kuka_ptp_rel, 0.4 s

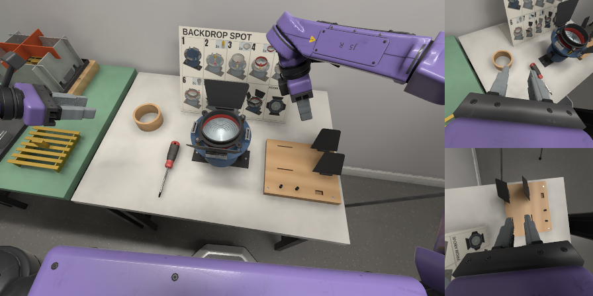R joints 112 24 65 83 56 134 93, 514 -191 976, -20 -44 -88, -98 6 19, 25. L joints 79 109 102 120 111 58 -61, 453 382 1013, 55 -53 -65, -69 -72 0, 42. Torso joints 714. Base. Head 4 59. Camera 118 5 1415, 51 4 -86, 8 -100 0

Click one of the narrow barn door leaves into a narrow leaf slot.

R: PTP_REL {A1 -7.49, A2 -3.60, A3 -8.22, A4 -17.78, A5 1.35, A6 -1.25, A7 -16.55}
L: PTP_REL {A1 0.01, A2 0.05, A3 0.04, A4 0.10, A5 -0.04, A6 -0.01, A7 0.08}
